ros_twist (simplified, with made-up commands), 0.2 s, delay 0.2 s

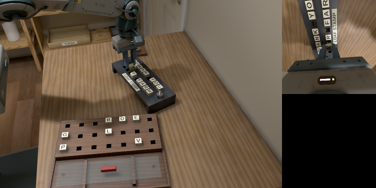R 650 -89 96, 0 -1 -100, -98 -21 0, 19. Camera 449 -896 697, 21 70 -68, 95 -31 -2

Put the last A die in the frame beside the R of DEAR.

twist: {linear: {x: 0.001, y: 0.000, z: -0.069}, angular: {x: 0.05, y: 0.04, z: 0.04}}
gripper: {position: 0.009}
